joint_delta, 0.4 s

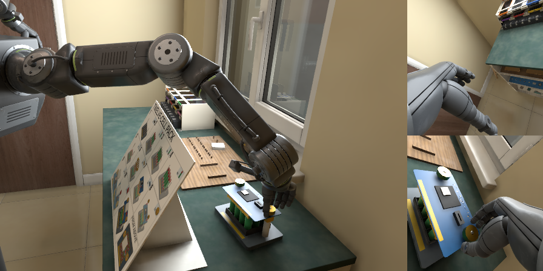R joints 146 73 90 59 -100 -69 -119, 110 -765 95, 0 0 -100, 97 -26 0, 36, tips 12 15 104, 18 64 105, 3 63 105, -10 64 102, -23 66 92. L joints -11 129 31 126 98 -57 60, 446 227 348, 0 0 -100, -100 0 0, 81, tips 13 10 103, 18 -89 104, 3 -90 105, -11 -90 102, -24 -88 86. Torso joints 703. Base. Camera -478 -746 500, 90 24 -38, 28 -96 6

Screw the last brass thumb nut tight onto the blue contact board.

R499502503500500503498492t500505500i500495500m500496500r500495500l500495500 B500500500
